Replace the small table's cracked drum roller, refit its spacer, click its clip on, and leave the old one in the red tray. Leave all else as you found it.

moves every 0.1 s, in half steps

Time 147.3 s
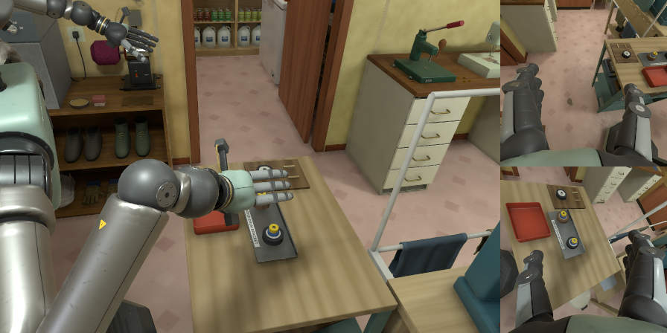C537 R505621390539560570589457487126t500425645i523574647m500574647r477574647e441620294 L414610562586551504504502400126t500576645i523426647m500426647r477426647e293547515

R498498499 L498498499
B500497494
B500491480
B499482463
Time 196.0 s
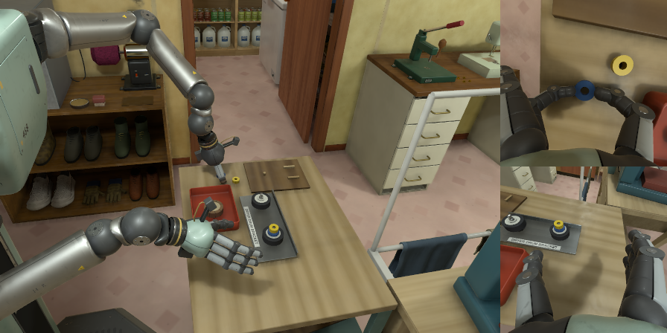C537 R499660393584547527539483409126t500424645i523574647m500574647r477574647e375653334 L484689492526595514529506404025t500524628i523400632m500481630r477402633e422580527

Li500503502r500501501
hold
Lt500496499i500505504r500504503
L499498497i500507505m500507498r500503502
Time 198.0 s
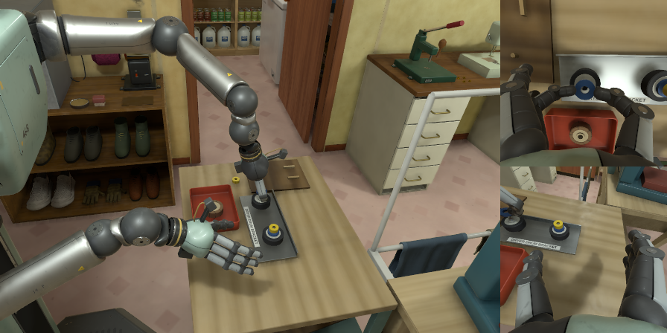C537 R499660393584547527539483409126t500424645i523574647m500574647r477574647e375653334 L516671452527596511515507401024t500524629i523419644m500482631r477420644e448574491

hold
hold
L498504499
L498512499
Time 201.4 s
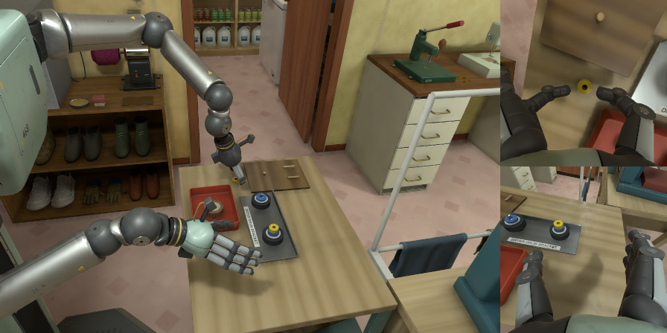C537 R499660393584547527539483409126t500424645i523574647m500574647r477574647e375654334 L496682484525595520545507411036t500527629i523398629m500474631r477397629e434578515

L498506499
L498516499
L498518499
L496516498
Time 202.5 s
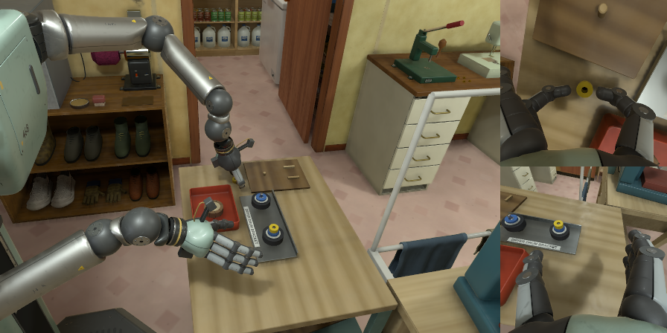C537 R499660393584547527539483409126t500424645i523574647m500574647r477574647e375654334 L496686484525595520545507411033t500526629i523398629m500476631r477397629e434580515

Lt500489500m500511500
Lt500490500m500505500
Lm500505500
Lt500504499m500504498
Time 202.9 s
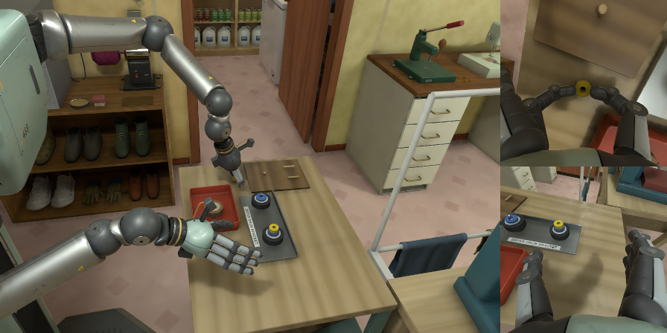C537 R499660393584547527539483409126t500424645i523574647m500574647r477574647e375654334 L496686484525595520545507411018t500518630i523398629m500482632r477397629e434580515

Lt500502497i500503503m500510495r500505504
Lt500499495i500505504m500514492r500506505
Lt500495496i500506505m500511494r500506505
Lt500491496i500506505m500512495r500506505
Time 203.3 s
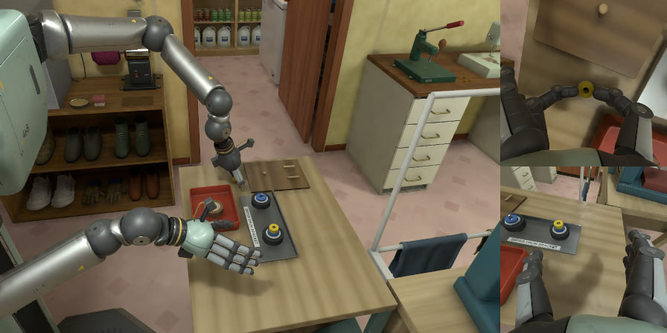C537 R499660393584547527539483409126t500424645i523574647m500574647r477574647e375654334 L496686484525595520545507411018t500522629i523402633m500486630r477403633e434580515

Li500506505m500511495r500506505
Li500507505r500507505
Li500507504m500512494r500507504
Li500507504m500513493r500507504
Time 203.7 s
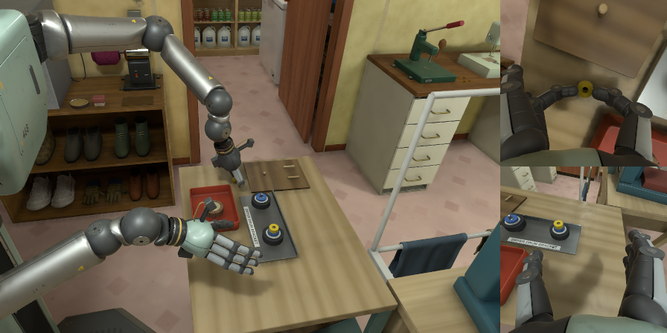C537 R499660393584547527539483409126t500424645i523574647m500574647r477574647e375654334 L496686484525595520545507411018t500521629i523409638m500485631r477409638e434580515

L499496497i500507504r500507504
L503482493i500507504r500507504
L509468484i500507504r500507503
L519458465500508500500i500506503
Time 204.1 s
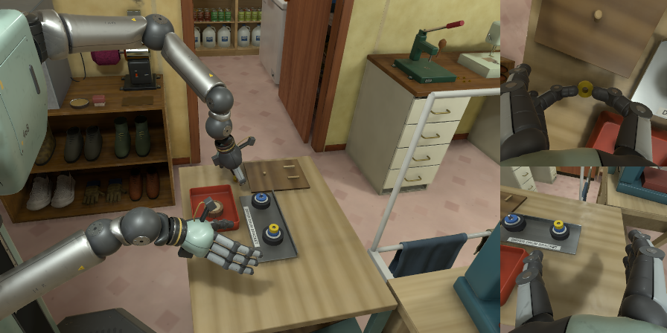C537 R499660393584547527539483409126t500424645i523574647m500574647r477574647e375654334 L497683482525595520545507411018t500521629i523418643m500485631r477419644e435578514

L531456446500518500500r500504502
L542454429500522500500
L548456420499522502500
L549456418499524502500
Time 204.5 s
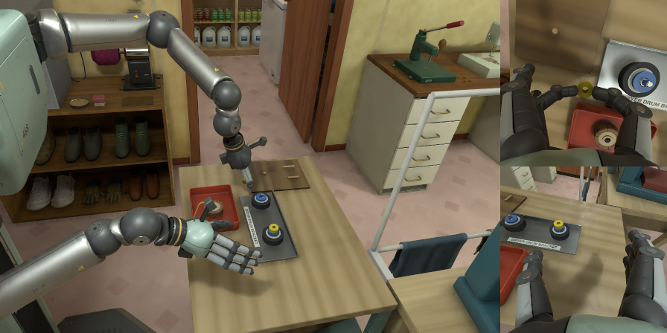C537 R499660393584547527539483409126t500424645i523574647m500574647r477574647e375654334 L506674468527595516531507405018t500521629i523421645m500485631r477422645e441574506

L545458421499524502500
L539466432500522500500
L530476448500516500500
L517494468500508500500
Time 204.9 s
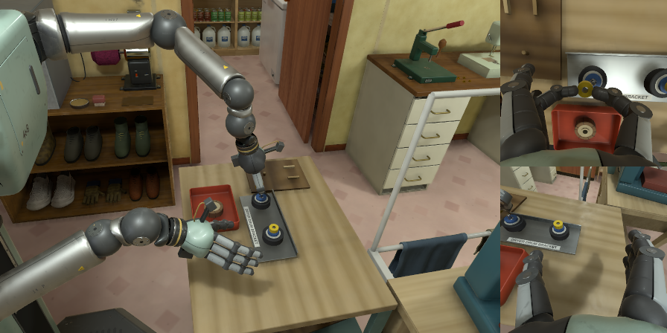C537 R499660393584547527539483409126t500424645i523574647m500574647r477574647e375654334 L515667454528595511516507402018t500521629i523421645m500485631r477423645e447571495

L509510484
hold
L498504499
hold
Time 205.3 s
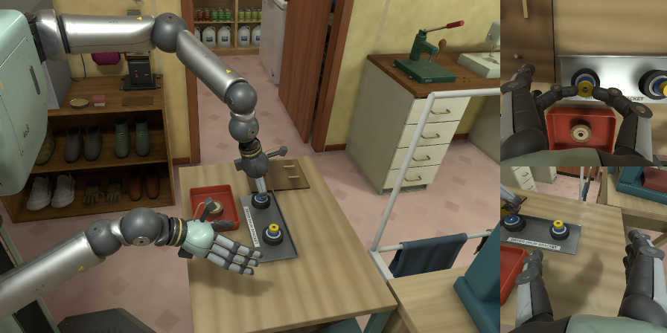C537 R499660393584547527539483409126t500424645i523574647m500574647r477574647e375654334 L516668452528595511515507401018t500521629i523421645m500485631r477423645e448572492

hold
L496504500
L496510500
L498512499
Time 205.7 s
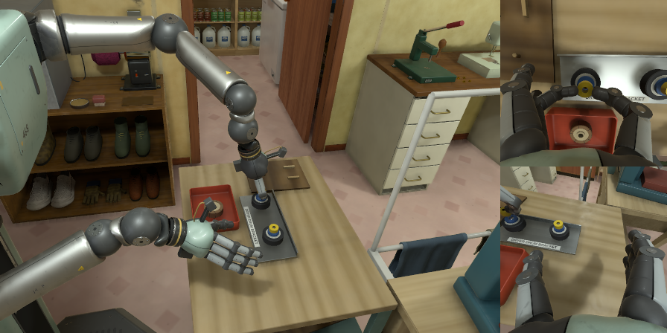C537 R499660393584547527539483409126t500424645i523574647m500574647r477574647e375654334 L516670452528595511515507401018t500521629i523421645m500485631r477423645e448573492

L498510499
L497506501
hold
hold
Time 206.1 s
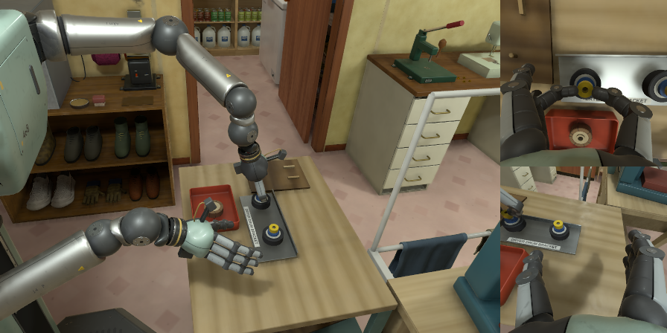C537 R499660393584547527539483409126t500424645i523574647m500574647r477574647e375654334 L516672452528595511515507401018t500521629i523421645m500485631r477423645e448574492

hold
L498506499t500488494i500499500m500519488r500498499
L498512499t500485492m500523484r500499499
L498516499i500501500
L497520501t500484492i500501500m500525484
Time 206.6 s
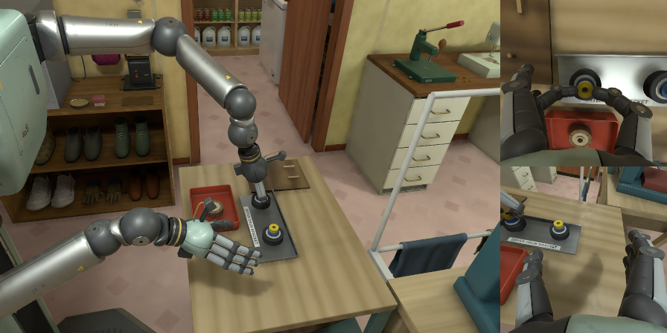C537 R499660393584547527539483409126t500424645i523574647m500574647r477574647e375653334 L516672452528595511515507401018t500521629i523420645m500485631r477422645e448575491

L497524501i500501500
L497526501t500484492
hold
L497524501
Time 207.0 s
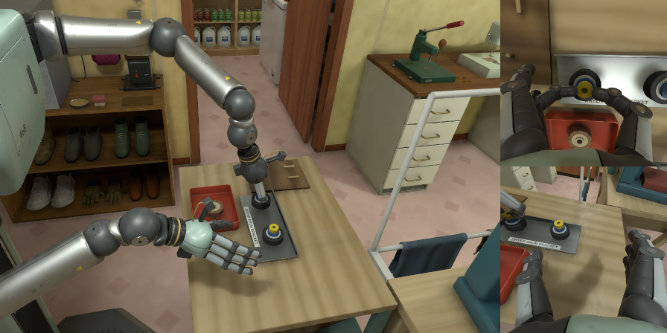C537 R499660393584547527539483409126t500424645i523574647m500574647r477574647e375654334 L516673451529595511516506401019t500520628i523422645m500484630r477422645e448575491

L497516501
L497506501
L497498501
L497490501
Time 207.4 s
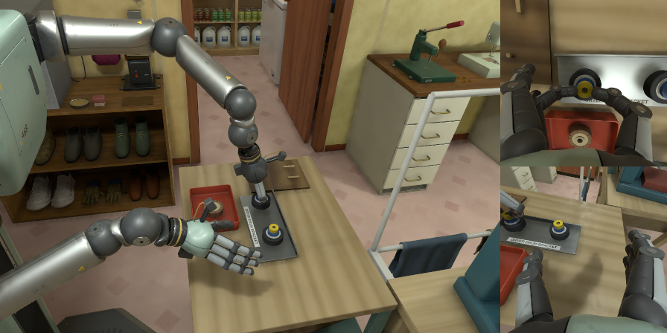C537 R499660393584547527539483409126t500424645i523574647m500574647r477574647e375654334 L516673452528595511515507401018t500520629i523422645m500485631r477422645e448575491

L497490501
hold
hold
hold
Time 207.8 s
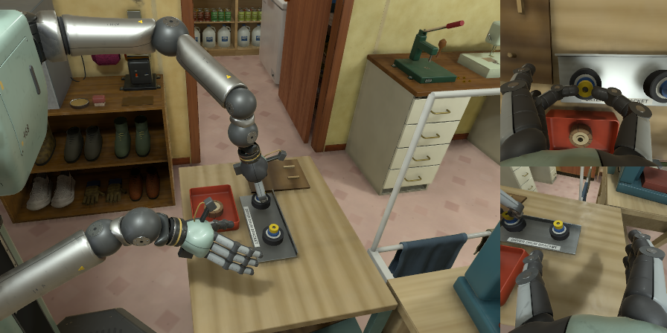C537 R499660393584547527539483409126t500424645i523574647m500574647r477574647e375654334 L516672452528595511515507401017t500521630i523422645m500485632r477422645e448574492

Lt500487493m500519487r500501500
L498496499t500496498m500507496r500501500
Lt500501500m500499500r500499500
Lr500499500
Lt500502500
Li500497499m500497500r500497499
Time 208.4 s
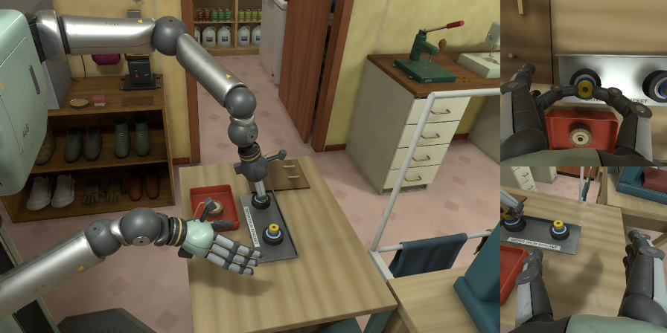C537 R499660393584547527539483409126t500424645i523574647m500574647r477574647e375653334 L516672452528595511515507401019t500522630i523422645m500485632r477421645e448574492

Lt500504499i500487493m500494499r500488493
L497498501t500506499i500486492m500491498r500486492
L497484501t500509501i500486492m500490499r500487492
L495466502t500510501i500488491m500489499r500489492
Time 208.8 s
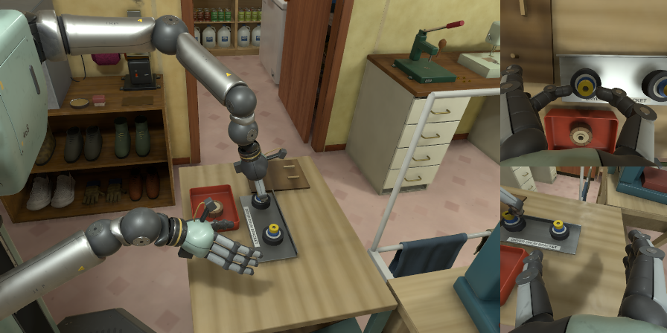C537 R499660393584547527539483409126t500424645i523574647m500574647r477574647e375654334 L516671452528595511515507401032t500527629i523408638m500477631r477408637e448573492

L484448508498500495500t500510503i500490492m500490501r500491493
L471438518496502490500t500506501i500493494r500493494
L457438532495502487500t500502500
L451448536495504487500r500497498
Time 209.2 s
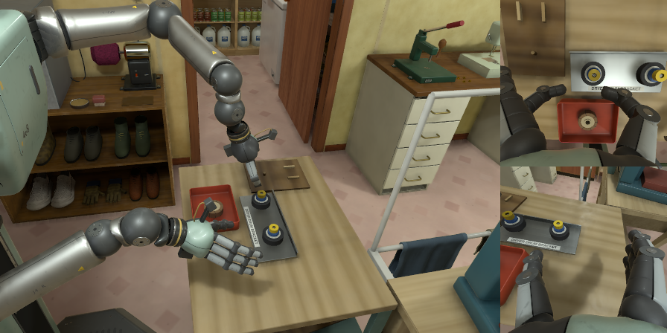C537 R499660393584547527539483409126t500424645i523574647m500574647r477574647e375654334 L511659456534594509515504401050t500535631i523399630m500467632r477399630e443567503

L457462530496502490500
L471474518497502492500
L486486507
hold
